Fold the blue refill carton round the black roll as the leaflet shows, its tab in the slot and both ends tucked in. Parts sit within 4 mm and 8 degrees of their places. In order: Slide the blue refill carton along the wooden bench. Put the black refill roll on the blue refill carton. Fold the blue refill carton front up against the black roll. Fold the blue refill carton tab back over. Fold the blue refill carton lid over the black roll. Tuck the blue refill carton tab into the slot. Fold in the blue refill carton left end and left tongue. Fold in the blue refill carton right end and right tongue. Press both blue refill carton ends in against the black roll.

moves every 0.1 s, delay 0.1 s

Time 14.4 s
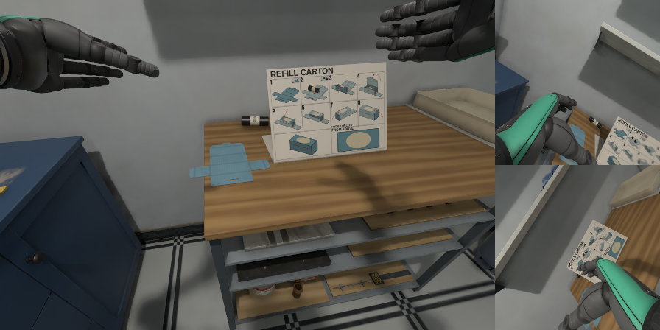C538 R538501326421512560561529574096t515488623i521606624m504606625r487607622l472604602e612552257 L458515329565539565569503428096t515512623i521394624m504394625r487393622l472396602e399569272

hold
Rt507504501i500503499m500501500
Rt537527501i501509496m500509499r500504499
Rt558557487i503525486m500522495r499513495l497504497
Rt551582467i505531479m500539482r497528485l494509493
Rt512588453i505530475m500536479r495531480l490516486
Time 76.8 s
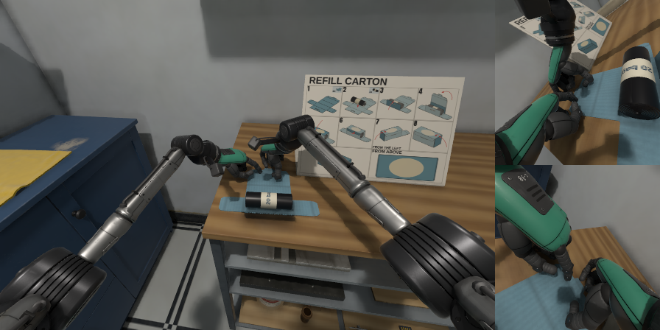C538 R514607377503600494463507592025t516519606i516574607m506544574r490540566l478539560e558566283 L492609370514598510420518443000t533422595i529389621m506459564r490462559l478463555e427581281

R500500498
R501499500
R500498500
R500497500 Li499513504
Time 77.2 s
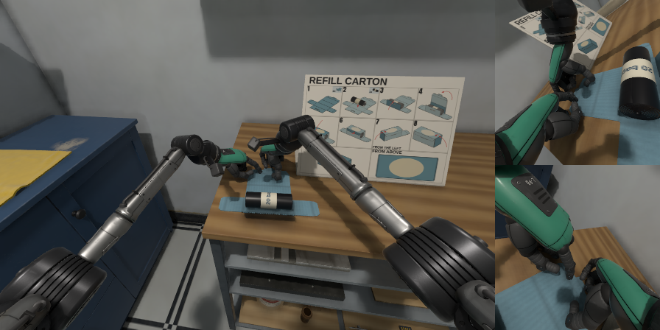C538 R514606376503600493463507592026t516519606i516576608m506544574r490540566l478539560e559566283 L492609370515598510420518443000t533422595i529389621m506459564r490462559l478463555e427581281

R500498499i500499500 Li499514504
R500499499
R500500498
R499500497
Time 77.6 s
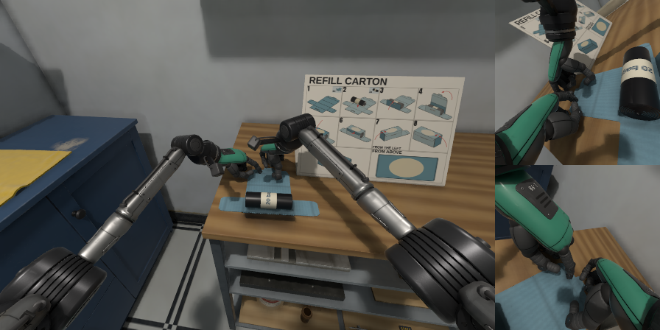C538 R514605375503600494463507592025t516519606i516575608m506544574r490540566l478539560e560567282 L492609370515598510420518443000t533422595i529389621m506459564r490462559l478463555e427581281

R500501497 Li500514504
R500502497
R500503498
R500503498
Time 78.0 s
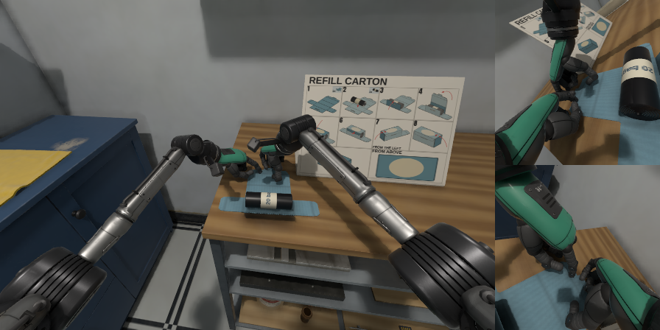C538 R514606373503600493463507592025t516519606i516575608m506544574r490540566l478539560e561568281 L492609370515598510420518442000t533422595i529389621m506459564r490462559l478463555e427581281

R500504498 Li499515505
R500506498
R499506499
R499506499
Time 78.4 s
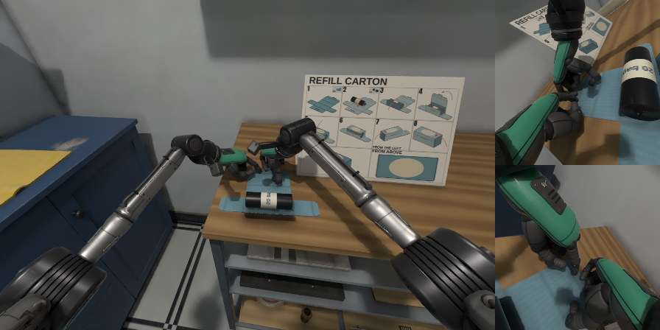C538 R513607373503600494463507593025t516519606i516575607m506544574r490540566l478539560e562570281 L492608370515598510420518442000t533422595i529390622m506459564r490462559l478463555e427581281

Li499514504
R500500501
R500495503
R500492508i500500501
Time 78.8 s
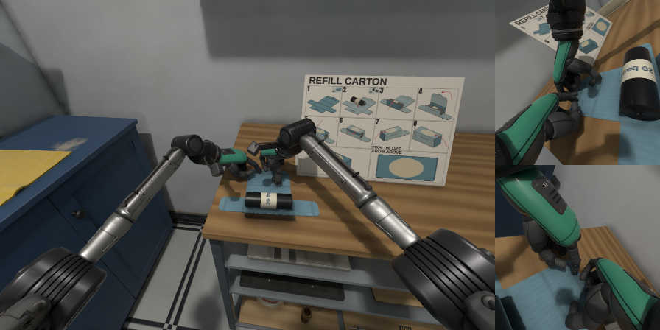C538 R514606373503600493463507593025t516519606i516575608m506544574r490540566l478539560e562569281 L492608370515598510420518442000t533422595i529390622m506459564r490462559l478463555e427581281

R500492511
R501496513
R502500515
R501503512 Li499513503
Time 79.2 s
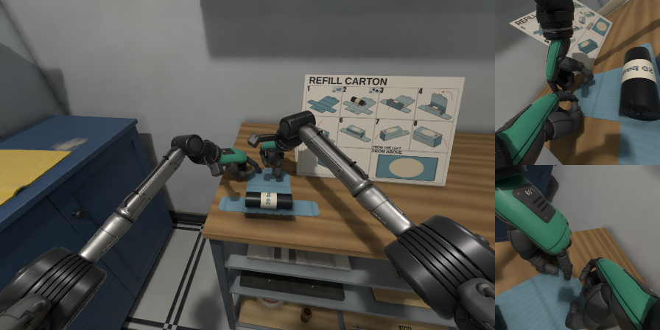C538 R514604378503600493462507592025t516519606i516575608m506544574r490540566l478539560e558564284 L492608370515598510420518442000t533422595i529390622m506459564r490462559l478463555e427581281

R501504506
R501503503 Li499514503
Li499514504
hold
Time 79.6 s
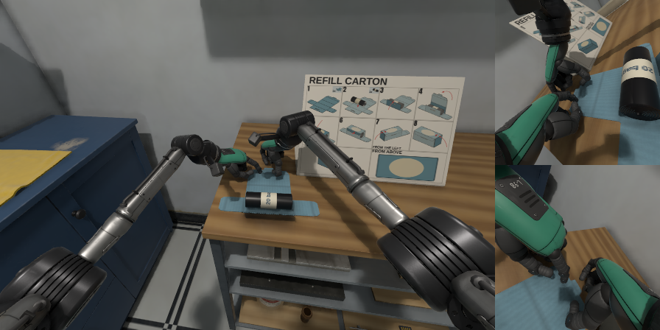C538 R514605379503600493463507592025t516519606i516575608m506544574r490540566l478539560e557563284 L492609370515598510420518442000t533422595i529390621m506459564r490462559l478463555e427581281

Li499515504
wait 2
R500501501 Li499515505
Li499516505
R500502502
Li499515504
R500501501
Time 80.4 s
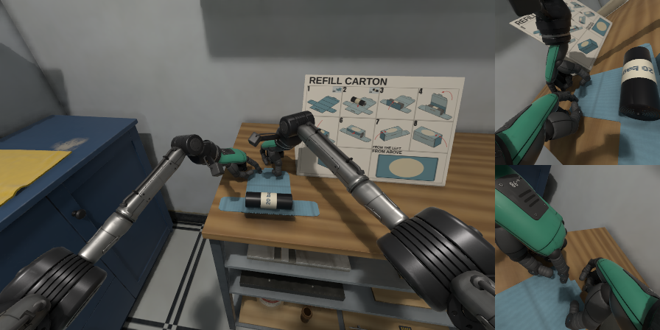C538 R514605379503600493462507592025t516519606i516575608m506544574r490540566l478539560e556563284 L492608370515598510420518442000t533422595i529390621m506459564r490462559l478463555e427581281

hold
R500502500
R499505499
R499507497
R500505496
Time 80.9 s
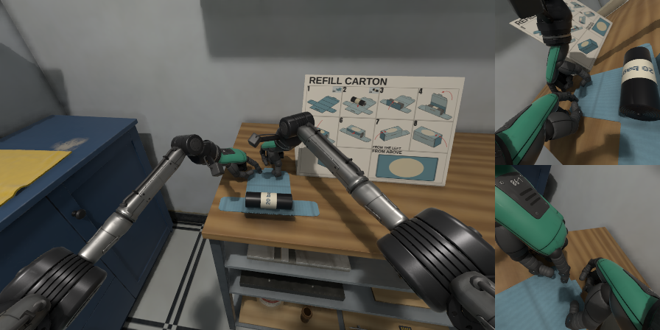C538 R514607379503600493463507592025t516519606i516575608m506544574r490540566l478539560e557564284 L492608370515598510420518442000t533422595i529390621m506459564r490462559l478463555e427581281

R500503496
R499502495
R499501495
R500502497 Li498515505
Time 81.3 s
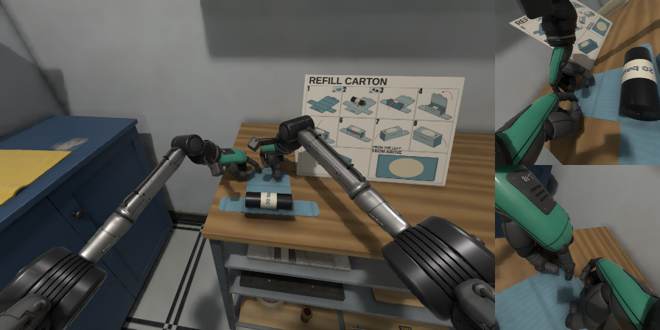C538 R514607376503600494463507593027t516519606i516578608m506544574r490540566l478539560e559567282 L492608370515598510420518442000t533422595i529390621m506459564r490462559l478463555e427581281

Ri500497499
Ri501495499
hold
Ri501494498 Li499514504
R499501499i501493498 Li499513504
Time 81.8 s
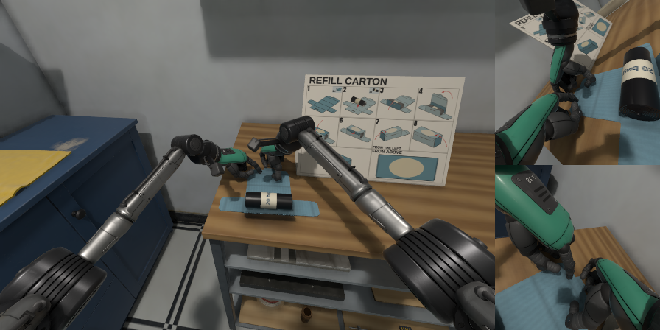C538 R514607376503600494463507593027t516519606i516578608m506544574r490540566l478539560e559567282 L492608370515598510420518443000t533422595i529390622m506459564r490462559l478463555e427581281

R499500499e504498500
R499499498i501492498 Li499513503
R499499497 Li499514503
R499499497i501492498 Li499513503
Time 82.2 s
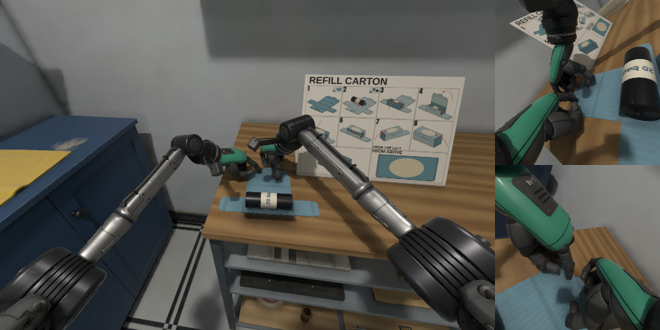C538 R514606376503600494463507593026t516519606i516577607m506544574r490540566l478539560e560566282 L492608370515598510420518443000t533422595i529390622m506459564r490462559l478463555e427581281

R499499497
R500500497i501494499 Li497513504
Li497513504
Ri500498500
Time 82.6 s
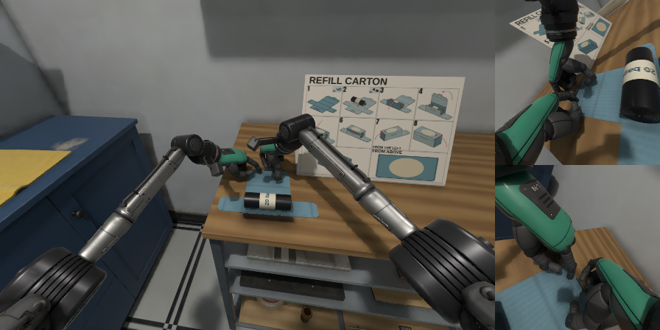C538 R514605375503600494463507593023t516519606i517571606m506544574r490540566l478539560e561567282 L492608370515598510420518443000t533422595i530391621m506459564r490462559l478463555e427581281

Li497513504
R500501501i499502501
Ri499503501
Ri499504501
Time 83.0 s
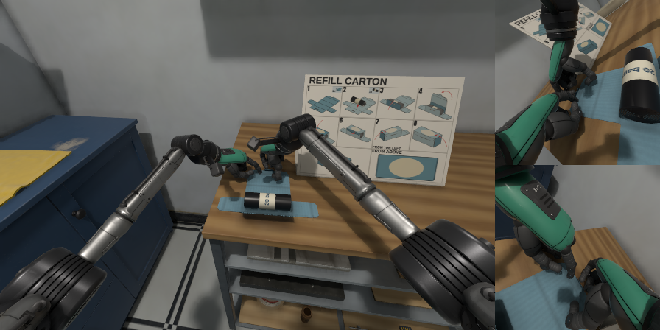C538 R514605374503600494463507592023t516519606i517570606m506544574r490540566l478539560e561567282 L492608370515598510420518443000t533422595i529391621m506459564r490462559l478463555e427581281

Ri499504501 Li498512504
hold
Ri499503502
Ri499503502
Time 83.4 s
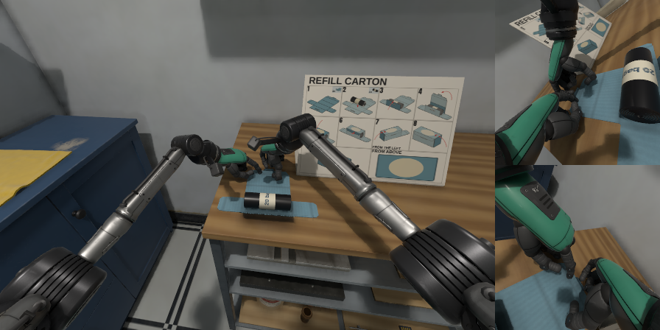C538 R514605375503600494463507593025t516519606i517573607m506544574r490540566l478539560e562567282 L492608370515598510420518443000t533422595i529391622m506459564r490462559l478463555e427581281

Li498512503
Ri499503502
hold
hold
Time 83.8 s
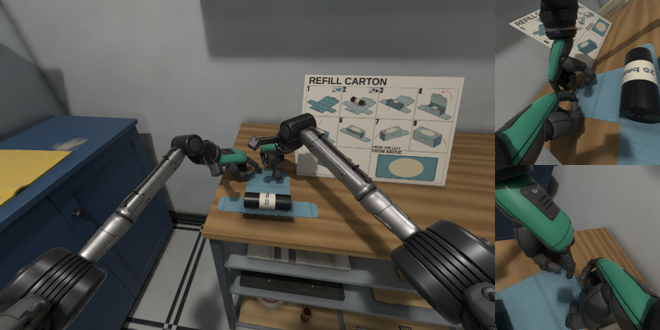C538 R514605375503600494463507593025t516519606i516574607m506544574r490540566l478539560e562567282 L492608370515598510420518443000t533422595i529391621m506459564r490462559l478463555e427581281

hold
hold
hold
hold
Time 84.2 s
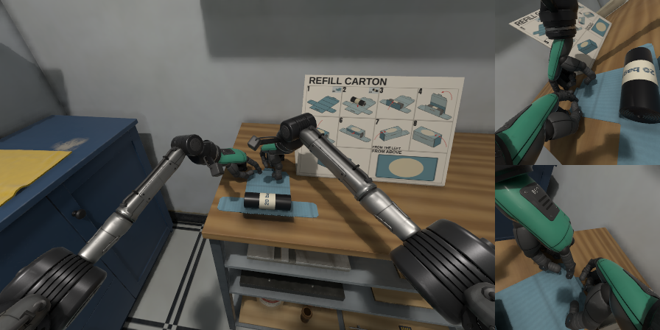C538 R514605375503600494463506593025t516519606i516575608m506544574r490540566l478539560e562567282 L492608370515598510420518443000t533422595i529391621m506459564r490462559l478463555e427581281

Ri500502501 Li498511504
hold
hold
hold
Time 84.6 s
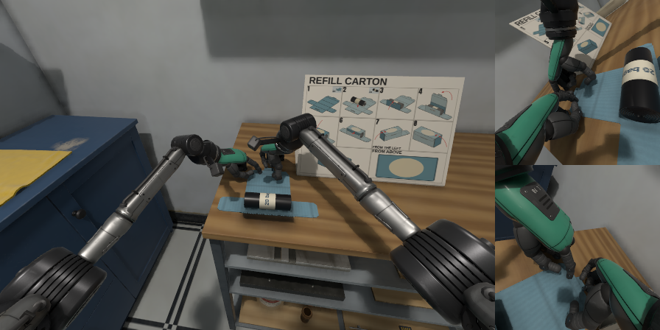C538 R514605374503600494463507593026t516519606i516577609m506544574r490540566l478539560e562567282 L492608370515598510420518443000t533422595i529390621m506459564r490462559l478463555e427581281

Ri500499499
R500501501 Li497512503
Ri500498499
hold
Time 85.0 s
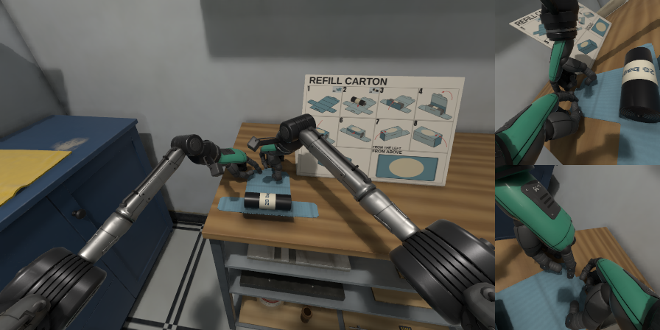C538 R513605374503600493463507592026t516519606i516576608m506544574r490540566l478539560e561567282 L492608370515598510420518443000t533422595i529390621m506459564r490462559l478463555e427581281

hold
hold
R501499502
R501496504
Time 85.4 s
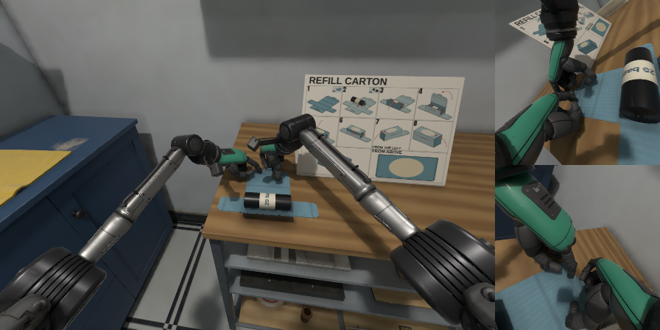C538 R514605374503600493463507592025t516519606i516575608m506544574r490540566l478539560e561567282 L492608370515598510420518443000t533422595i529390621m506459564r490462559l478463555e427581281

R501497508
R501502511
R501507509 Li498511504
R500511505
